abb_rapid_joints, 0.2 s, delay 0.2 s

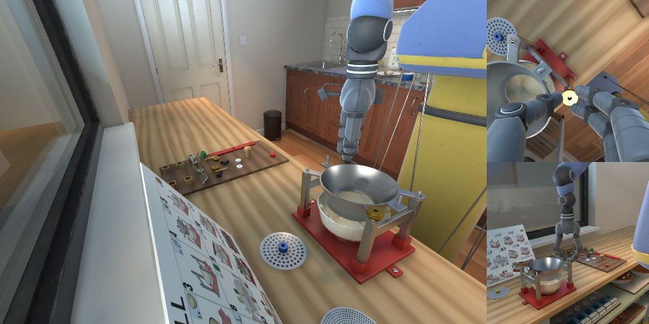R joints 102 22 -121 127 -62 -6 -25, 538 -49 176, 0 0 -100, -82 -58 0, 14, tips 0 -19 176, 15 20 178, -15 15 176. Torso joints 919. Base. Camera 1030 261 455, -44 -75 -49, -84 54 -6
MoveAbsJ [102.1,22.3,-120.8,127.2,-62.5,-6.3,-24.9], vmax, fine, tool0;
g_MoveTo 14.4;
Set_thumb [0.0,-19.3,176.2];
Set_index [15.2,20.1,178.1];
Set_middle [-15.2,15.2,176.2];
Set_torso [918.5];
Set_base [0.0,0.0,0.0];

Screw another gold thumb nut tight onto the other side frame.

MoveAbsJ [100.7,23.7,-118.5,127.4,-65.1,-6.4,20.6], vmax, fine, tool0;
g_MoveTo 0.5;
Set_thumb [0.0,-8.3,172.0];
Set_index [15.2,11.6,175.5];
Set_middle [-15.2,12.2,175.3];
Set_torso [915.7];
Set_base [0.0,-0.1,0.0];
